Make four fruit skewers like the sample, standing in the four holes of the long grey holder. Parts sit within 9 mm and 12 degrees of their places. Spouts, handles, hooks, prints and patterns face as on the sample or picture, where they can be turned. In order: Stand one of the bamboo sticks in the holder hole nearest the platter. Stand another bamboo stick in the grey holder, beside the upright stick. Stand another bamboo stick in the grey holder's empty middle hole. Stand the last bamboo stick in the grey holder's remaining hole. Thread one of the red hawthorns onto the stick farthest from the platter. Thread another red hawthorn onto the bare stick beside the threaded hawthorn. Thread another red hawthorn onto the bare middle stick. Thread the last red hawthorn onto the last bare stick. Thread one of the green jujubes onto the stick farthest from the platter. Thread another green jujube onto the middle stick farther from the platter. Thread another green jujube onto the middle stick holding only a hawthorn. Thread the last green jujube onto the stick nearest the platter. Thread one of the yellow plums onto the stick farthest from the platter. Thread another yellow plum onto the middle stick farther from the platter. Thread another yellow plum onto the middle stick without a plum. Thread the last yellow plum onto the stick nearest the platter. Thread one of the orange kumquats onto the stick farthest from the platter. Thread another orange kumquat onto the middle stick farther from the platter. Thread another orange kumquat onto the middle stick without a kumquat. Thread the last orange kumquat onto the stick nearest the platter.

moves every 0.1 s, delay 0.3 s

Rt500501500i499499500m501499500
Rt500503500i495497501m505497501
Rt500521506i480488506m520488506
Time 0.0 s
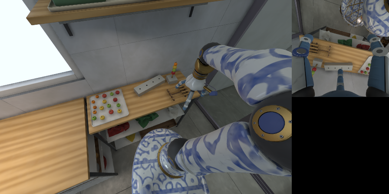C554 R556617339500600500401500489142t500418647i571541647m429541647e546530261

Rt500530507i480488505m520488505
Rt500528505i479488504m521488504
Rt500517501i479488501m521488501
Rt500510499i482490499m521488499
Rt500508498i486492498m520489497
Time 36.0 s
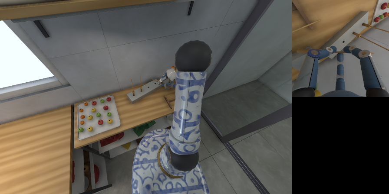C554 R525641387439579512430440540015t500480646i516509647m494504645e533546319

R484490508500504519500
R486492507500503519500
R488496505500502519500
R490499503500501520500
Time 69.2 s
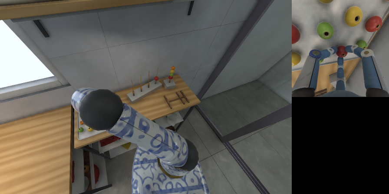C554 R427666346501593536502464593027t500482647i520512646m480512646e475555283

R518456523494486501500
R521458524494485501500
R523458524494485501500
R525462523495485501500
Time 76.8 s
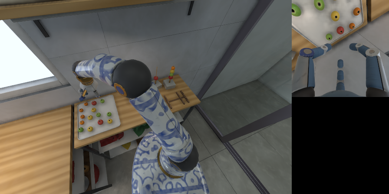C554 R410640358473594523426465557055t500465647i531518647m469518647e492548300

R496525499
R500512500
hold
R501500500
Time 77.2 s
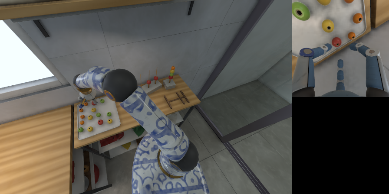C554 R403656356473594522427465558055t500465647i531518647m469518647e482558304

hold
R501501500t500503500i497498500m503498500
R500507500t500505500i495497500m505497500
R500514501t500505500m505497500
R500517501t500505500i495497500m505497500
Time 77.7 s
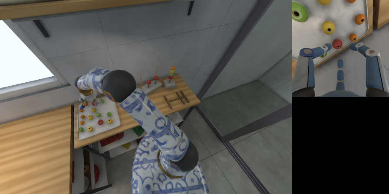C554 R403658357472593522427464558055t500465647i531518647m469518647e481559304

R500516500t500505500i495497500m505497500
R500513500t500505500i495497500m505497500
R499508500t500505500i495497500m505497500
R500503500t500505500i495497500m505497500
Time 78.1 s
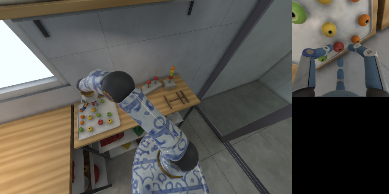C554 R403663357472593522427464558043t500471647i526515647m475515647e479561305

Rt500505500i495497500m505497500
Rt500502499i496498498m504497498
Rt500505498i492496496m508495496
Rt500507496i490494494m511493494
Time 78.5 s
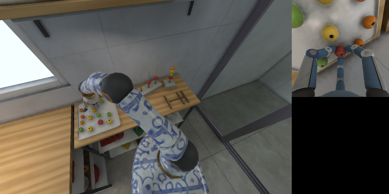C554 R403667357472593522427464558031t500477647i520512647m480512647e478563306

Rm511494495
R500499500i491495496
R500491500
R502480500m510495495
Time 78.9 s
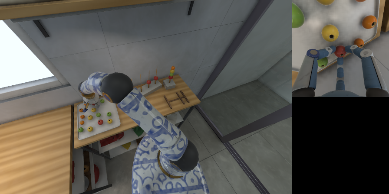C554 R403667357472593522427464558028t500478647i519511646m481511647e478563306

R510469503500499500500
R519460507500497499500
R526457510500496498500
R531458511501495498500
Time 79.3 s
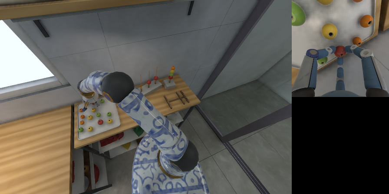C554 R403663357472593522427464558028t500478646i519511646m481511647e480561305

R535460513501494498500
R538461514500493498500
R540463516500493498500
R541466517500494498500
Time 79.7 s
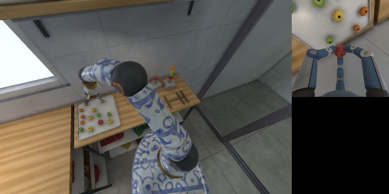C554 R414646361472594522423465553028t500478646i519511646m481511646e491551304

R543470517499494499500
R545473518499494499500
R547475518500495500500
R548479518500496500500
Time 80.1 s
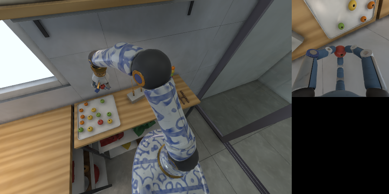C554 R430629368472594520417466545028t500478646i519511646m481511646e505543303

R549483516499497500500
R551485516499498501500
R553487514499499501500
R553489512499500501500
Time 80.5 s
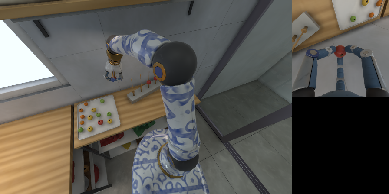C554 R450619375471594517414466539028t500478646i519511646m481511646e517538302

R551492509499501501500
R548493507499500501500
R537494505
R524496502
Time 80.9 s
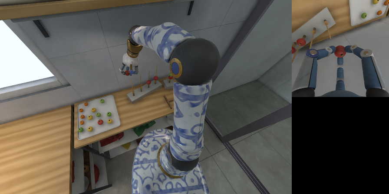C554 R473613382468594516414465537028t500478646i519511646m481511646e526535299

R513498501
hold
hold
hold
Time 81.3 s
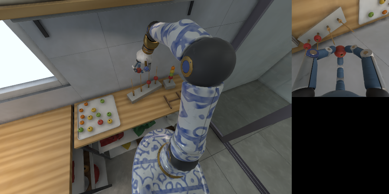C554 R489610384467593515415464538028t500478646i519511646m481511646e531534298

R501505498499500500500
R502510497
R501513498
R500514499
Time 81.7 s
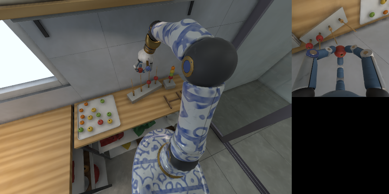C554 R490610384467593515415464538028t500478646i519511646m481511646e531534298

R500518499
R501522500500500501500
R501527500500500502500t500506498i492494496m510495496
R500531500501500502500
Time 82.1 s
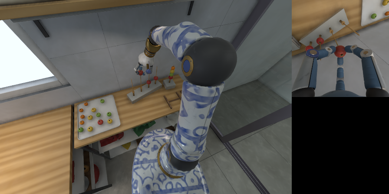C554 R491615383467593514415464538028t500478646i519511646m481511646e531534298

R500532499501500502500
R500533499501500503500
R500532500501500503500
R500532500501500502500
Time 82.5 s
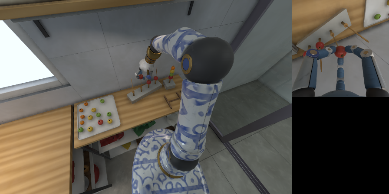C554 R491626383465593515416462538028t500479646i519511646m481512646e532536301

R500530500501500501500
R500527499
R499521499
R499515500
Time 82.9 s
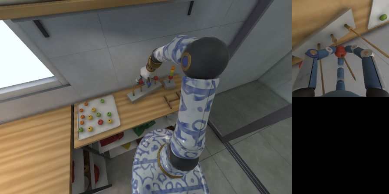C554 R491638383461591516417458537028t500479646i519511646m481512646e533538306

R500509500
hold
hold
hold
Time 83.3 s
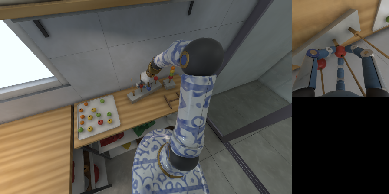C554 R491647383461591517417458537028t500479646i519511646m481512646e534540310

R499500500t500504498i493496497m507495497
R499497500t500501499i498498499m502498499
R500490500t500499500i501500500m500501500
R500480500i501501500m499501500
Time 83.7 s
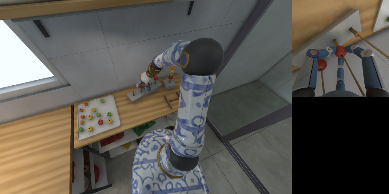C554 R491647383461591517417458537028t500479646i519511646m481512646e534540310

R500466500t500499500i501501500m499501500
R500455500t500498500i502502500m498501500
R500449499t500494500i505503500m494503500
R499447499t500490500i509505500m491505500
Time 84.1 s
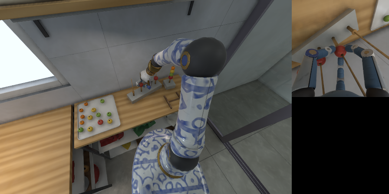C554 R491641383461591517417458537031t500477646i521511646m480513647e533539308

R492449495500503499500t500491500m492504500
R484454490500506497500i505503500
R475463485499509496500t500497501
R471472481499511495500
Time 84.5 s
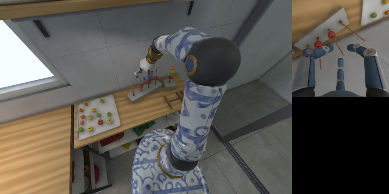C554 R490619382462591517417458538046t500469646i527515646m474516646e533534298

R468481478499511495500m499500500
R467488476500511495500
R467496474500511496500
R466502472499511497500
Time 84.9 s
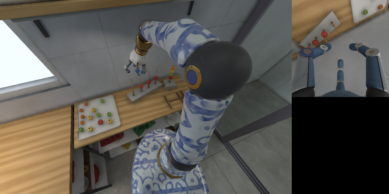C554 R480604375471593521421464549054t500465647i530517646m470518647e530531288

R465509470499510497500
R466515469500510498500
R466520467500510499500
R467524467499510499500
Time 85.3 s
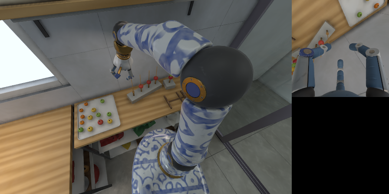C554 R465603363480595525428469562054t500465647i530517646m470518647e527531283

R467528468500510500500
R468531468500510501500
R470532468500509502500
R471534469500509503500
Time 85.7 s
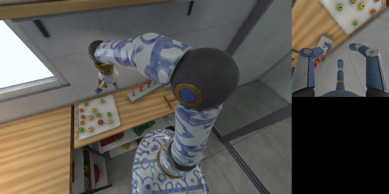C554 R451613349487595527437471572054t500465647i530517646m470518647e522531283

R472536469500509504500
R473537470501509504500e473508501
R474538471501509504500
R475539473501509504500
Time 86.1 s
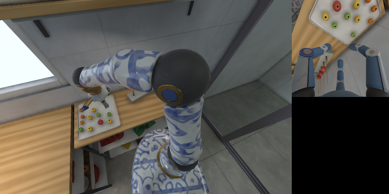C554 R438627335488595529449469580054t500465647i530517646m470518647e514533286

R481541478501507504500
R485541483501506503500
R492533491500504502500
R497524497
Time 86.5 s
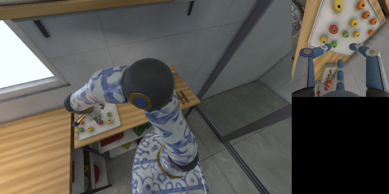C554 R427645323488594532461465586054t500465647i530517646m470518647e501538286

R500512499
hold
hold
hold
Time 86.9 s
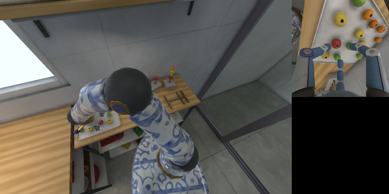C554 R424658319488593533466464587054t500465647i530517646m470518647e491543287

hold
R500500500
R500504500t500506500i496498500m504498500
R501511500
R501515500t500506500i496498500m504498500
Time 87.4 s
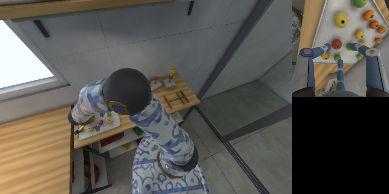C554 R424658319487593533466464587054t500465647i530517646m470518647e491543287

R500517500t500506500i496498500m504497500
R501515500t500506500i496498500m504497500
R501510500t500506500i496498500m504498500
R501505499500500501500t500506500i496498500m504498500
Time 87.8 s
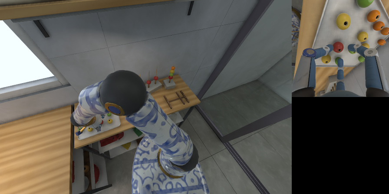C554 R424663319487593533466464587044t500471647i526515646m474515647e488545287

Rt500506500i496498500m504498500
Rt500506500i496498500m504498500
Rt500502499i499499499m502499499
Rt500504497i495497497m506496497
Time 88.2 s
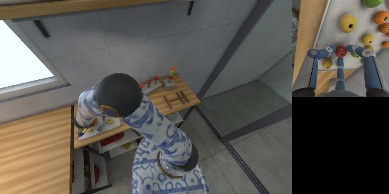C554 R424667319487593533466464587032t500479647i522513646m478513647e486547287

Rt500507496i490494495m510494495
hold
R500495500i491495497
R500486500i492496497
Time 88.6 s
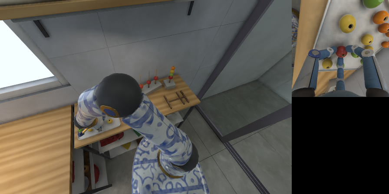C554 R424667319487593533466464587028t500482646i521512646m480512646e486547287

R502473502
R505461505500502500500
R510453510501505500500
R516452517501508500500
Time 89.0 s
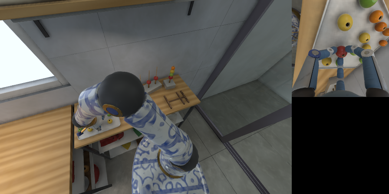C554 R424663319486593533466464587027t500482646i520511646m480511646e488546287

R520454522501510500500
R524456525501512500500
R526458527501513499500
R527460528501513499500
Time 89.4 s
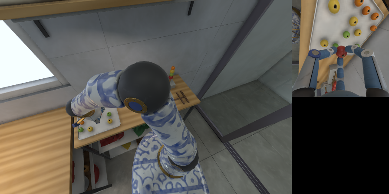C554 R429643325489593535474463589027t500482646i520511646m480511646e499538285

R529464529500513500500
R531466531500513500500
R534471534499512500500
R536477536499511499500
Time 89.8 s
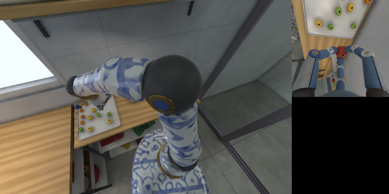C554 R441625337496592538491462592027t500482646i520511646m480511646e510534282

R537483537499510499500
R538488538499510500500
R539491538500509500500
R537494537500508499500
